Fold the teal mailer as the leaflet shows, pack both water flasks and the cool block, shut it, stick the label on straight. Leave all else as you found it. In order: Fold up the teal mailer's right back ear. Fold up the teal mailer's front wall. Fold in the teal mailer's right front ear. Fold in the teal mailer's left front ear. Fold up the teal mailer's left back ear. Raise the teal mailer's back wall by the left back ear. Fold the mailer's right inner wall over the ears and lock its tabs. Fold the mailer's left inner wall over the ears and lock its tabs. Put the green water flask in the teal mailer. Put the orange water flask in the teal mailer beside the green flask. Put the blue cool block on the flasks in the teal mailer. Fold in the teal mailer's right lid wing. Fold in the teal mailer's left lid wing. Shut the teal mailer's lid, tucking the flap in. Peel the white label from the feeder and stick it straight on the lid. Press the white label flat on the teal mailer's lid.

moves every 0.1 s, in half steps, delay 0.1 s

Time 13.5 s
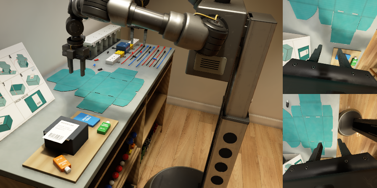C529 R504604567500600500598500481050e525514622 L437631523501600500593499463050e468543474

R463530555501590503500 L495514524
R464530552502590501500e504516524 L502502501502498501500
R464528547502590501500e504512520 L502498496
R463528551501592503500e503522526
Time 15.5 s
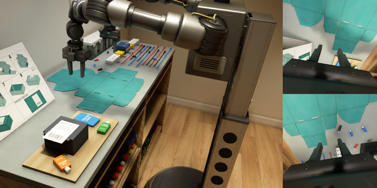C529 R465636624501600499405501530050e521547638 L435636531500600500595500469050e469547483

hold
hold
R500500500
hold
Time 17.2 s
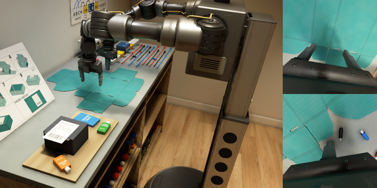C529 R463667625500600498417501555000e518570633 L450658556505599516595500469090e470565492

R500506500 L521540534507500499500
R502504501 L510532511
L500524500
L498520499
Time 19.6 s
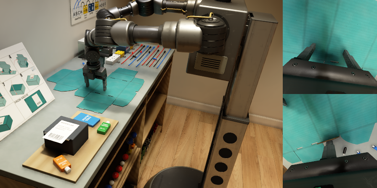C529 R455657602497600494408500539000e512564622 L454667562506598520595500469091e473573498

R484538473495486502500
R488540479
R490536489503500499500
R494528495505500498500
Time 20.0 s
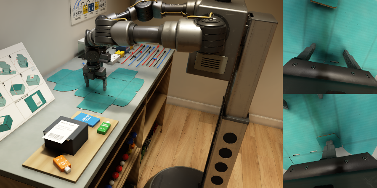C529 R453664596497599490405500531000e511570615 L454667562506598520595500469091e473573498

R494516499505500498500
hold
hold
R516466494
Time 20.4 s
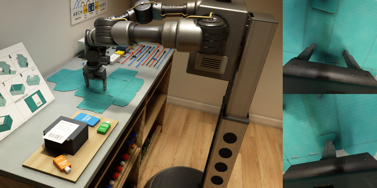C529 R453666596498600493405500531000e510572611 L454667562506598520595500469091e473573498

R536426486
R551410480500502500500e521426577
R565430475500506500500e523440568
R581466470499510497500
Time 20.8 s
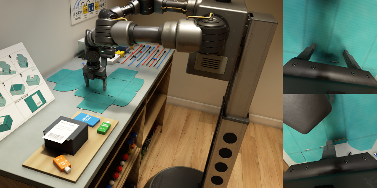C529 R462652592497600494405499532000e512562622 L454667562506598519595500469091e473573498

R594500465499514497500
R602518462500516496500
R605522461500516496500
R605522461500516496500e511518519
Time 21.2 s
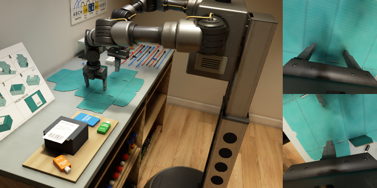C529 R482651585497600494409500542000e517560633 L454667562506598519595500469091e473573498

R602522462499516497500e502506505
R599524463502516496500e496502494
R599532463502516496500e489518477
R596544466504516495500e483534461
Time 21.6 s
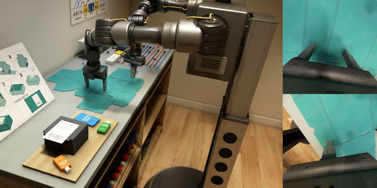C529 R504656577497600496415500552000e518563635 L454667562506598519595500469091e473573498

R585554470507514494500e477534447
R549546481506510496500e481524456
R516538494504504497500e490514475
R499526502
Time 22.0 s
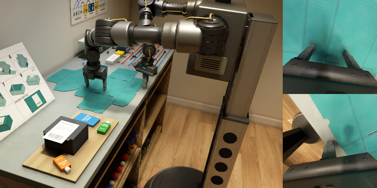C529 R519665571499600500420499560000e514569626 L454667562506598520595500469091e473573498

R494520504
R481510507
R471504510
R476504509
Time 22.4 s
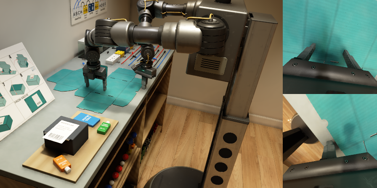C529 R517668572500600500420499559000e514571625 L454667562506598519595500469091e473573498

hold
R489496504
R489488504
R488476503
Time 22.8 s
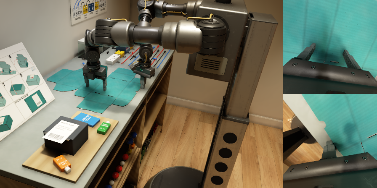C529 R516668572500600500419500559000e514570626 L454667562506598520595500469091e473573498

R485468504
R480462506
R472458507
R462458511
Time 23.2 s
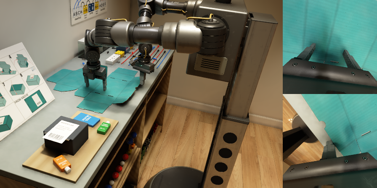C529 R515661573501600500419500559000e514565627 L454667562506598520595500469090e473573498

R448460515498498504500
R432470521494488504500e513464528
R421484527490478506500e519478540
R416502529487474509500e522508542
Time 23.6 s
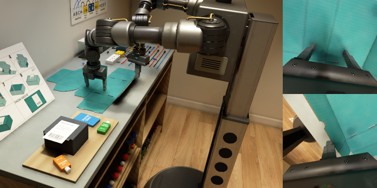C529 R508653575501600498417502556000e516557630 L454667562506598520595500469090e473573498

R425518528487474509500
R434524526488472507500
R442528524489474508500
R454534518493484506500
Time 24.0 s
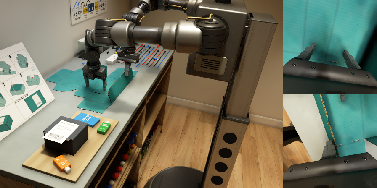C529 R492655581496599487407501536000e520560638 L454667562506598520595500469090e473573498

R464536514
R475532510
R483530507
R486526507
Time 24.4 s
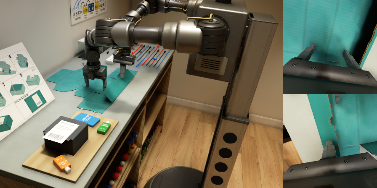C529 R487659583495599485405500531000e521564639 L454667562506598520595500469090e473573498

R494518504
R518494491
R548472478
R573466473e507474512 Le503516499
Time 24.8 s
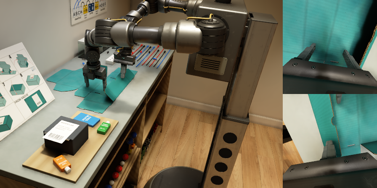C529 R489658581495599485405500532000e521564639 L454667562506598520595500469090e473573498

R583472480500500500540
R586488497500500500540
R584506518498500499540
R577516543498498499540
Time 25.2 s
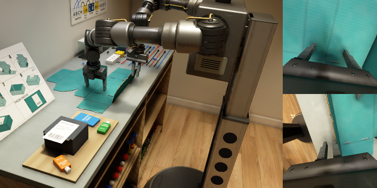C529 R507653579494599485405499532023e523560642 L454667562506598520595500469090e473574498

R566518558498498499539
R560520564498500499500
R553518561496500498500e565510564
R533512538
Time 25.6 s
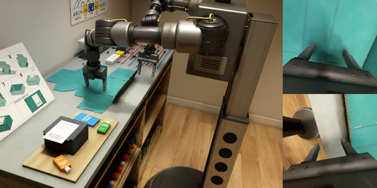C529 R522657591494599484405499532069e534564655 L454667562506598520595500469090e473574498

hold
hold
hold
R496502503
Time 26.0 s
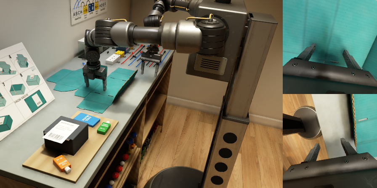C529 R525657593494598483405500531069e539564660 L454667562506598520595500469090e473574498

hold
hold
hold
hold
hold
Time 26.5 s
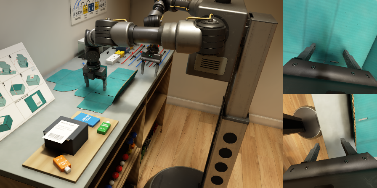C529 R525657594494598483405500531069e539564660 L454667562506598519595500469090e473574498

R493504501
R492504503
hold
R495502502
hold
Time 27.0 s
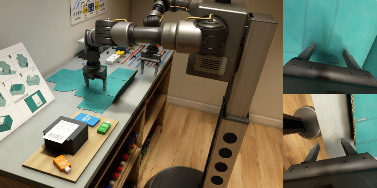C529 R524658594494598483405500531069e539564660 L454667562506598519595500469090e473574498

hold
R473502509
R450502516
R440502520
R440500518
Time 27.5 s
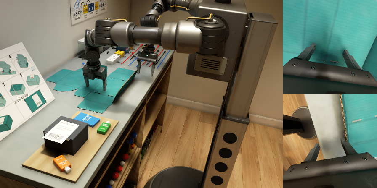C529 R520658595494598483405500531069e539564660 L454667562506598520595500469090e473574498

R442500515
R443500508
R441500494
R441496481
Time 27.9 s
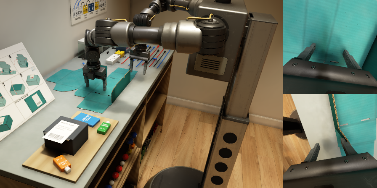C529 R507657598495598483405501531069e537563659 L454667562506598519595500469090e473574498

R443498462e458494458
R451504446e454498452
R470504442
R486504445500500500460
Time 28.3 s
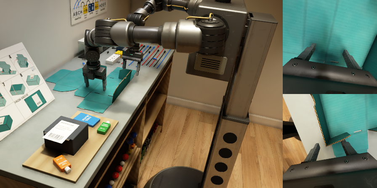C529 R498657590495599484405500532069e530562651 L454667562506598519595500470090e473573498

R491506458499500502460
R489512472499500502460
R490510484500500500460
R494504495500500500466
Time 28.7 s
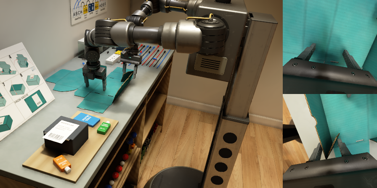C529 R496658582494598484405499532043e524564644 L454667562506598519595500470090e473574498

hold
R496502503498500499490
R496502503498500499490
R496502503500500500490
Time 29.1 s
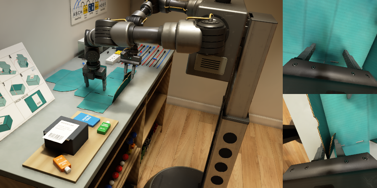C529 R496658581494598483405500532030e524564643 L454667562506598519595500470090e473574498

hold
R496504503501498498490
hold
hold
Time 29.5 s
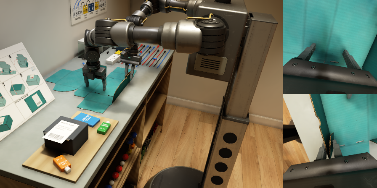C529 R496658581494598484405499531014e524564643 L454667562506598519595500470090e473574498

hold
R500502500499500497510
hold
hold
hold
